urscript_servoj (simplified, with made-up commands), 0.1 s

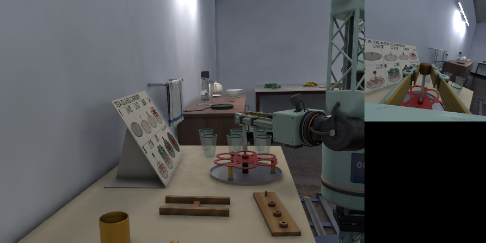R joints 18 53 117 -63 95 -9, 432 -444 188, -71 -71 0, -71 71 0, 35. Torso joints 45. Camera 1535 -396 358, -96 -22 -16, -22 97 -4
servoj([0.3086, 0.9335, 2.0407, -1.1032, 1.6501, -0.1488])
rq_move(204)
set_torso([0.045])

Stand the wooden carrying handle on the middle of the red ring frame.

servoj([0.3089, 0.9403, 2.0383, -1.1029, 1.6448, -0.1457])
rq_move(255)
